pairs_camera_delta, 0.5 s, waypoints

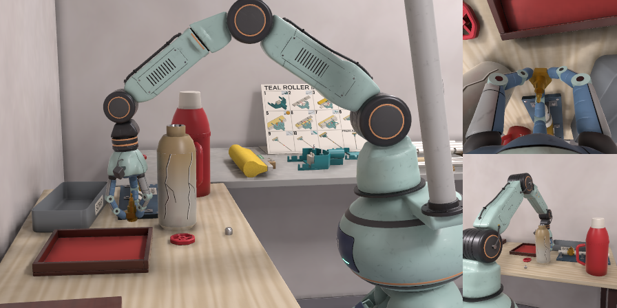R -235 135 1468, 7 98 20, -84 -5 54, 28, tips 0 -21 147, 19 12 147, -19 12 146. Base. Camera 1227, 0 -98 -18

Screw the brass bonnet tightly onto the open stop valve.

position x=+0 y=-38 z=-7 grip=-15 thumb thumb_x=+0 thumb_y=+22 thumb_z=-11 index index_x=-27 index_y=-16 index_z=-17 middle middle_x=+26 middle_y=-15 middle_z=-16
